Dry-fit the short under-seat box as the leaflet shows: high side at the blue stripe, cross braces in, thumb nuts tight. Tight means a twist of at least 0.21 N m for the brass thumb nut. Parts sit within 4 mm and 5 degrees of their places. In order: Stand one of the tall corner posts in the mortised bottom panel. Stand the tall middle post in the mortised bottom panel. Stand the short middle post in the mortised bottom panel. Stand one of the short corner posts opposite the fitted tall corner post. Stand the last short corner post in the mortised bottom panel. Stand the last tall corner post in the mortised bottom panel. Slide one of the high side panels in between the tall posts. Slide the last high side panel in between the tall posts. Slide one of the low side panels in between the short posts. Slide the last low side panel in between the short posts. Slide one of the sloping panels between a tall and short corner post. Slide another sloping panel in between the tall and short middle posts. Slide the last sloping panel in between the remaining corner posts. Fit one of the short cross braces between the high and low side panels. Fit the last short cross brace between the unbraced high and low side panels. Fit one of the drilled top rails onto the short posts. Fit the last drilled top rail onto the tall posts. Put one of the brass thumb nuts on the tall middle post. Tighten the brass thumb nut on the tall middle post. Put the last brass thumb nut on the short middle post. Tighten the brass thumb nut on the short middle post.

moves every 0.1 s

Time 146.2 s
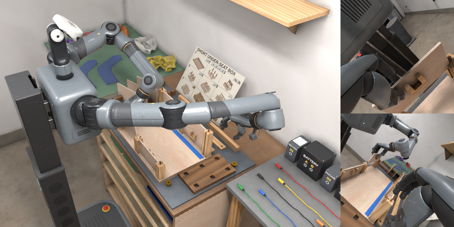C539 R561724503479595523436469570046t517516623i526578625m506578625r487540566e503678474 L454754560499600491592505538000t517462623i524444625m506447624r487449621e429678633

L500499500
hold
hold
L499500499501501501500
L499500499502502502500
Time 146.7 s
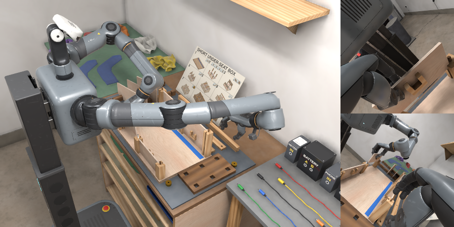C539 R561724503479595523436469570046t517516623i526578625m506578625r487540566e503678474 L454754560498600492593505538000t517462623i524444625m506447624r487449621e429678632

L500501498502501502500
L501503498502500501500
L501504499502500501500
L501504499502500501500
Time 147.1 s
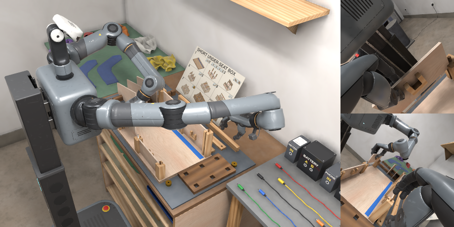C539 R561724503479595523436469570046t517516623i526578625m506578625r487540566e503678474 L454755559496600495593506537000t517462623i524444625m506447624r487450621e431678630

L501503498
L501501498501500501500
L501500499
L501500500500499500500
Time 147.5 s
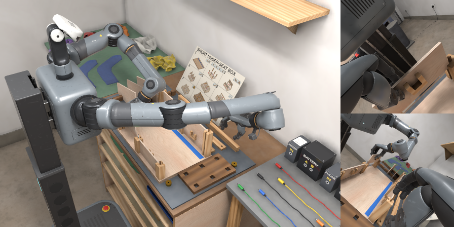C539 R561724503479595523436469570046t517516623i526578625m506578625r487540566e503678474 L454756559494600496593507537000t517462623i524444625m506447624r487450621e432679629

hold
L501500501500499500500
L501500501500498500500
L501500500
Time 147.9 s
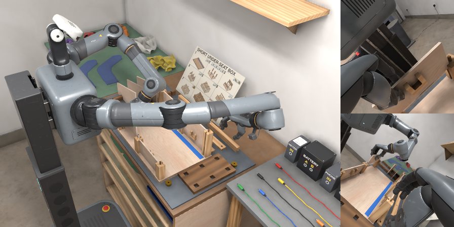C539 R561724503479595523436469570046t517516623i526578625m506578625r487540566e503678474 L455756559494600496592507539000t517462623i524444625m506447624r487450621e432679629

L500501498501500500500
L500501497501501500500
hold
hold
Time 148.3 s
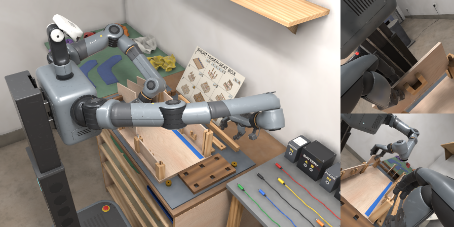C539 R561724503479595523436469570046t517516623i526578625m506578625r487540566e503678474 L455756558494600497592506539000t517462623i524444625m506447624r487450621e433679628

hold
L500503500
L500508500
L500515500501500501500
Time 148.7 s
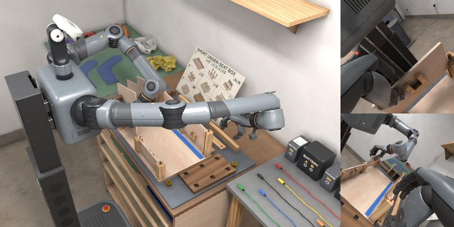C539 R561724503479595523436469570046t517516623i526578625m506578625r487540566e503678474 L455759558494600497592507539000t517462623i524444625m506447624r487450621e433680628

L500520500
L500523499
L500523499501500500500
L500521499
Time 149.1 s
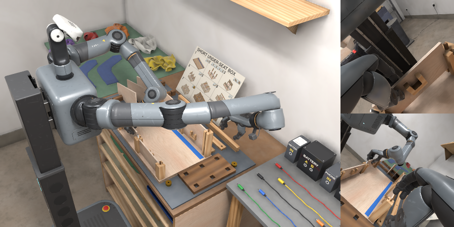C539 R561724503479595523436469570046t517516623i526578625m506578625r487540566e503678474 L455769558493600499592507539000t517462623i524444625m506447624r487450621e435685626

L500516499501500500500
L500512500
L500509500
L500507500
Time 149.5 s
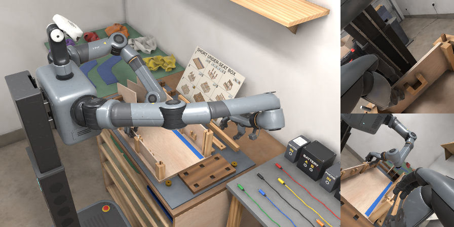C539 R561724503479595523436469570046t517516623i526578625m506578625r487540566e503678474 L455774558493600499592507539000t517462623i524444625m506447624r487450621e437689625

L500506500
hold
L499501500
hold
Li498521490r500504498
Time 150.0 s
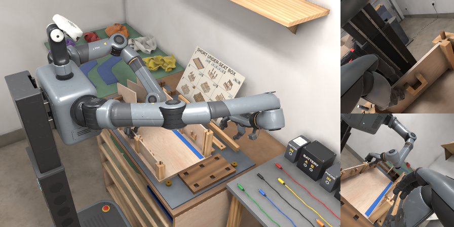C539 R561724503479595523436469570046t517516623i526578625m506578625r487540566e503678474 L455775558493600499592507539000t517462623i524444625m506447624r487449621e437690625

Lt503478491i499516493m500506497r500503499
Lt501492497i500506498m500502499r500501500
Lt500501500i500499500m500499500r500499500
Lt500501500r500499500
Lt500501500i500498500m500498500r500498500
L500500500t500501500i500498500m500497500r500497500
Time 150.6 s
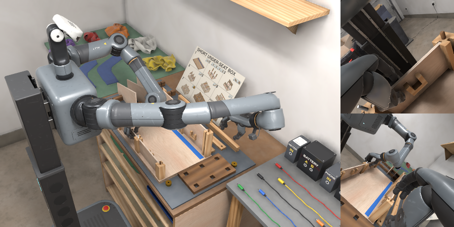C539 R561724503479595523436469570046t517516623i526578625m506578625r487540566e503678474 L455775558493600499592507539005t517465623i524442625m506445624r487448621e437690625

Lt500505500i501494500m500492500r499492500
Lt500511500i501490500m500489500r499491500
Lt500508500i501492500r499492499
Lr499491500
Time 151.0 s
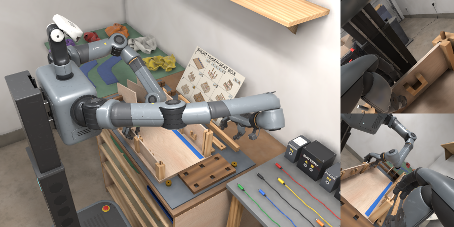C539 R561724503479595523436469570046t517516623i526578625m506578625r487540566e503678474 L455775558493600499592507539023t517473623i525433625m506434624r486439620e437690625

Li500499500
hold
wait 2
L500499500
L500496500
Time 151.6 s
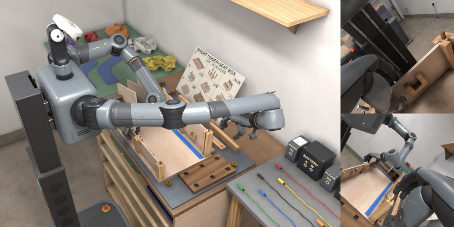C539 R561724503479595523436469570046t517516623i526578625m506578625r487540566e503678474 L455775558493600499592507539024t517473623i525433625m506433624r486433621e437690625

L500491500
L499483500
L499476502
L499472507
